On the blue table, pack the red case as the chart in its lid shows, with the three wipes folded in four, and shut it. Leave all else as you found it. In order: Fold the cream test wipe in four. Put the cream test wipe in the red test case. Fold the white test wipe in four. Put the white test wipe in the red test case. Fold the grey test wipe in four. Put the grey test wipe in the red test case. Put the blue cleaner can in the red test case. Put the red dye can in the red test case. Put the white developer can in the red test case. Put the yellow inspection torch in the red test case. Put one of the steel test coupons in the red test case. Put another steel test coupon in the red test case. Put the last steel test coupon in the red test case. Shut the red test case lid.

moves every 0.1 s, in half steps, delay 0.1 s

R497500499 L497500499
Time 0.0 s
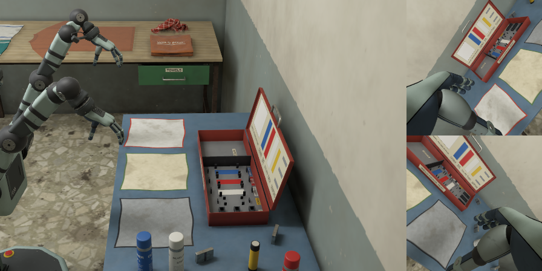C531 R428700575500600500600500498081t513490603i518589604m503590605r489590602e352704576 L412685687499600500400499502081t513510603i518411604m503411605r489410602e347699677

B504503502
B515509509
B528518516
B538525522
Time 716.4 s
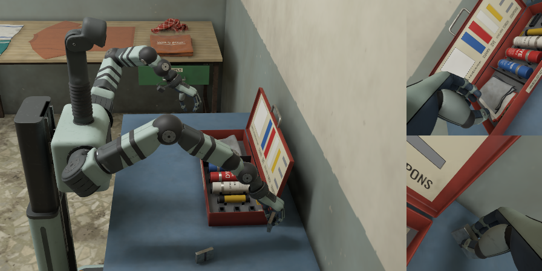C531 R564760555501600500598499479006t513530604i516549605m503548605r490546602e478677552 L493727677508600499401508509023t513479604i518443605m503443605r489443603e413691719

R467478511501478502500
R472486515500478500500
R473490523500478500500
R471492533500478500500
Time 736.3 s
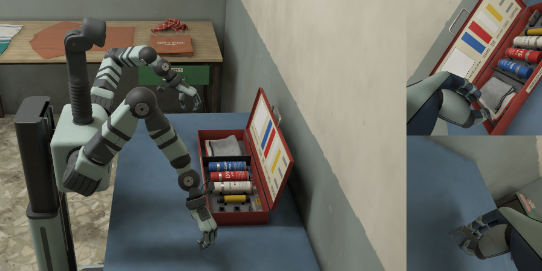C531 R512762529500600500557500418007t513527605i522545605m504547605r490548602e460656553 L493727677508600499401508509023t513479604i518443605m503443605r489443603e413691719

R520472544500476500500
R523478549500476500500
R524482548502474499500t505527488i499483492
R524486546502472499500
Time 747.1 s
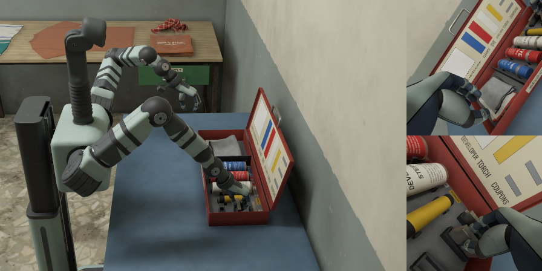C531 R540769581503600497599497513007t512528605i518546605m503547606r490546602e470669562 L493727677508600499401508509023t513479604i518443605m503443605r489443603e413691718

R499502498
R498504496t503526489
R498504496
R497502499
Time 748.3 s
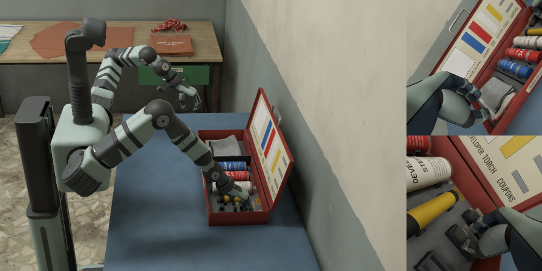C531 R540773581503600497599497513007t513528605i518546605m503547606r490546602e472671563 L493727677508600499401508509023t513479604i518443605m503443605r489443603e413691718

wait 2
R497500497t502520493i498486494r500497499
Rt501507498i499495498m500499500r500499500
Rt500499500i501500500m500501500r500501500
Ri501500500
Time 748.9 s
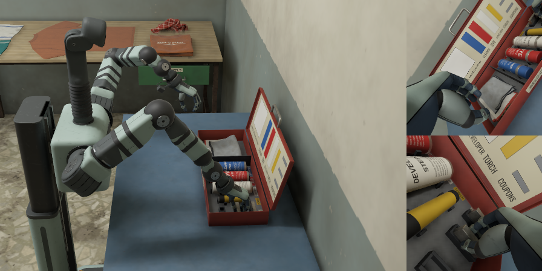C531 R540773581503600497599497513007t513527605i517547605m503548606r489546602e472671563 L493727677508600499401509509023t513479604i518443605m503443605r489443603e413691718

Rt500499500i501500500m500501500r500501500
Rt500499500i500501500m500501500r500501500
Rt500497500i500503500m500503500r500503500
Rt500495499i500507499m500506499r500505499
Rt500497500i500507499r500507500
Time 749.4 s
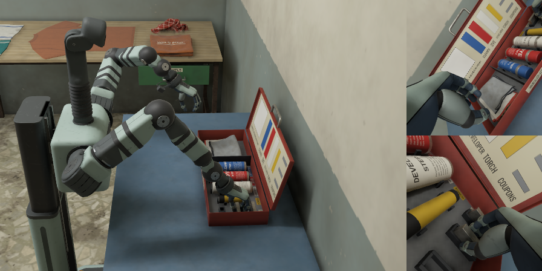C531 R540774581503600497599497513012t513525605i518550606m503550606r490549602e472671563 L493727677508600499401508509023t513479604i518443605m503443605r489443603e413691718

Rt500499499i500505499r500505500
R497496499t500501500i499501500
R497488499
R499480498t500501500
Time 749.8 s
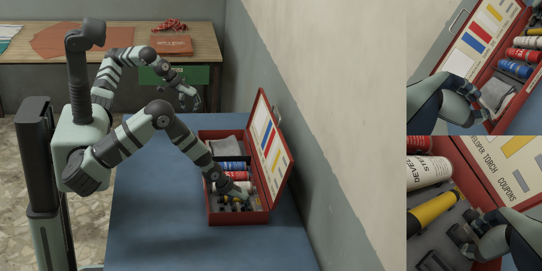C531 R539774581503600497599497513020t513522605i518556605m503555605r489555602e472671563 L493727677508600499401509509023t513479604i518443605m503443605r489443603e413691718

R498476496
R497474497
R495470498
R495466498
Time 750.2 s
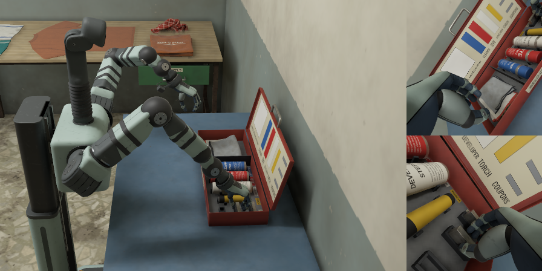C531 R539769580503600497599497513019t513523605i517555605m503555605r489555602e469668562 L493727677508600499401509509023t513479604i518443605m503443605r489443603e413691718

R494466496
R491468495
R490468493
R489470490
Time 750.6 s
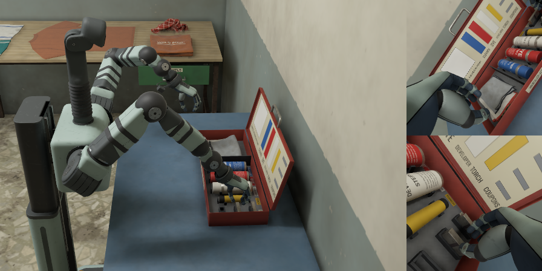C531 R538762580503600497599497513019t513523605i517555605m503555605r489555602e465664561 L493727677508600499401509509023t513479604i518443605m503443605r489443603e413691718

R488472488
R487476486
R489478485
R490482487
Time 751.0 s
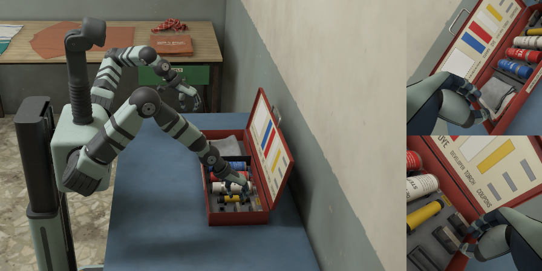C531 R536756578503600497599497513019t513523605i517555605m503555605r489555602e461659559 L493727677508600499401509509023t513479604i518443605m503443605r489443603e413691718

R492490493
R496496495
hold
hold
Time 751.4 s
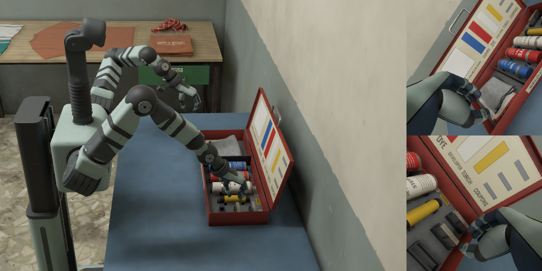C531 R535754576503600497599497513019t513523605i517555605m503555605r489555602e460657558 L493727677508600499401509509023t513479604i518443605m503443605r489443603e413691718

R494496478500498500500t500498500i500502500m500502500r500502500
R488494459500494500500t500495500i500505500m500506500r500506500
R485494449500492500500t500491500i500509500m500509500r500509500
R485494448502492499500t500493500
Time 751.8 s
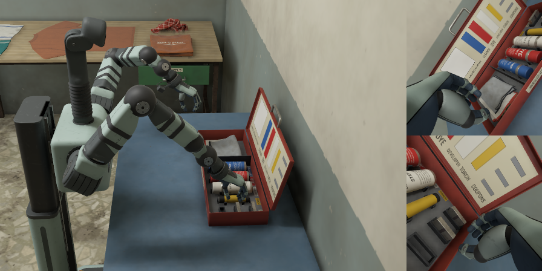C531 R533753571503600497599497516025t513521605i517558605m503558605r489559602e459656555 L493727677508600499401508509023t513479604i518443605m503443605r489443603e413691718

R483494444502490499500
R479494441501490502500
R478494438501490502500
R478494433500490500500
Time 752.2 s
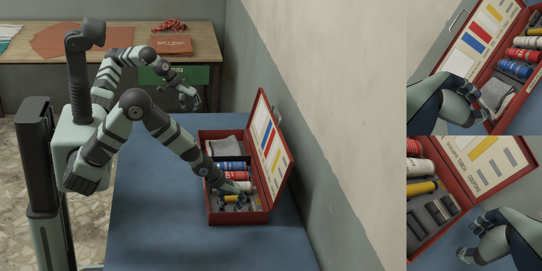C531 R530752559503600498597498523037t512515605i517564605m503564605r489564602e457653544 L493727677508600499401509509023t513479604i518443605m503443605r489443603e413691718

R475496432500490500500
R474496430501488502500
R472496429501488502500
R471498428500488500500
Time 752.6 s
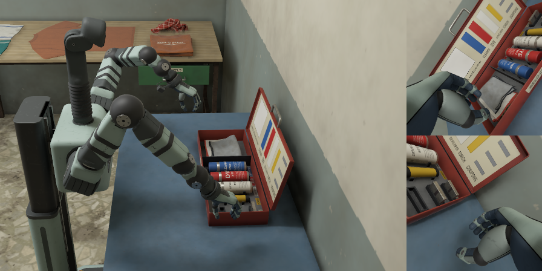C531 R524751544503600498595498531037t512515605i517564605m503564605r489564602e453652531 L493727677508600499401509509023t513479604i518443605m503443605r489443603e413691719

R470498426500488500500
R467498425501488502500
R466498426501486502500
R465498424500486500500
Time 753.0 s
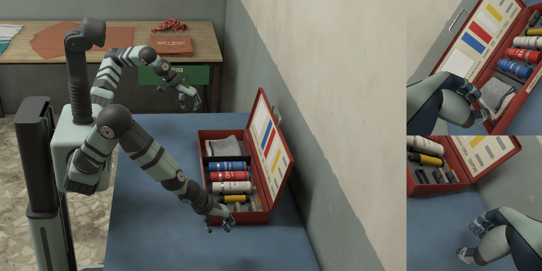C531 R518751528502600499592499540037t512515605i517564605m503564605r489564602e447652518 L493727677508600499401509509023t513479604i518443605m503443605r489443603e413691719

R462500423500488500500e475508461
R461502425501488502500e488504479
R459502426501488502500e503504497
R457504427500488500500e513506500
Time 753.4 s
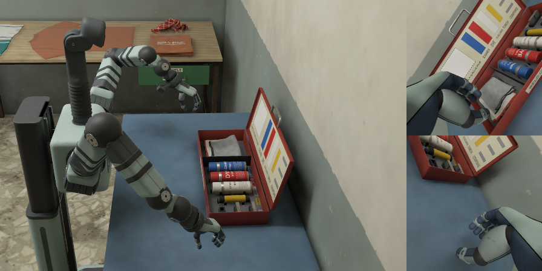C531 R509751511502600500587499549037t512515605i517564605m503564605r489564602e442654509 L493727677509600499401509509023t513479604i518443605m503443605r489443603e413691719

R456506428500488500500e516510497
R454506429501488502500e516514488
R455508431501488502500e518520483
R456510432500488500500e518524476
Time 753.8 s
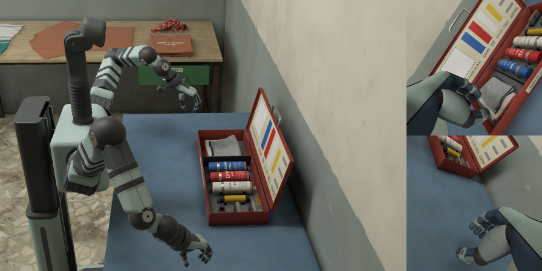C531 R500752495501600500582499557037t512515605i517564605m503564605r489564602e444656508 L493727677508600499401508509023t513479604i518443605m503443605r489443603e413691718

R457510436500488500500e511526471
R459510440501490502500e509528467
R460512442501490502500e501528464
R463512444500490500500
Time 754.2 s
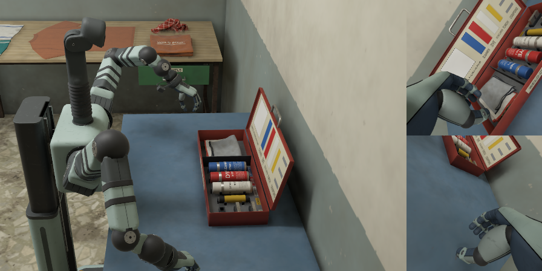C531 R491755481501600500577499564037t512515605i517564605m503564605r489564602e447661502 L493727677509600499401509509023t513479604i518443605m503443605r489443603e413691718

R465512448500490500500
R469512453500490500500
R473514455
R476516458498496501500
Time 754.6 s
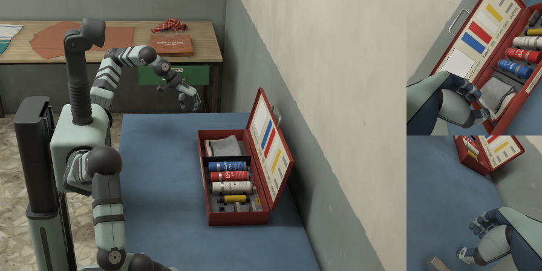C531 R484758470501600500572499569037t512515605i517564605m503564605r489564602e444668492 L493727677508600499401509509023t513479604i518443605m503443605r489443603e413691718

R478518462
R483520468500500500500
R490514483
hold
